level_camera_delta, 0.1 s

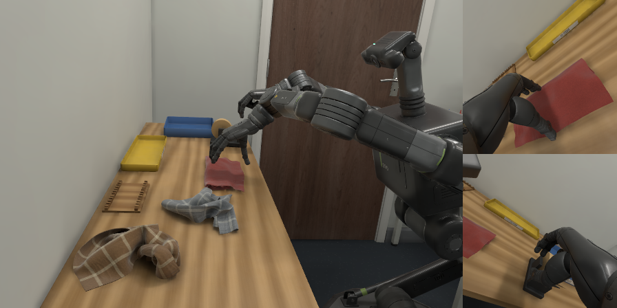R 78 298 1328, -42 91 -1, -91 -42 -1, 30, tips 15 24 124, 24 69 125, 6 70 125, -10 40 66, -21 39 59. L 20 379 1085, -7 100 0, 100 7 5, 88, tips 15 5 124, 21 -95 127, 4 -101 125, -13 -101 122, -28 -100 105. Base. Camera 1231, 2 32 95, 100 -6 0

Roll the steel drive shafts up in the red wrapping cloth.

R500500500500500500499t500499500i500501500m500500500r500500500l500500500 L476501499500500496498t500499500i500495498m500503500r500503500l500501500 B500500500
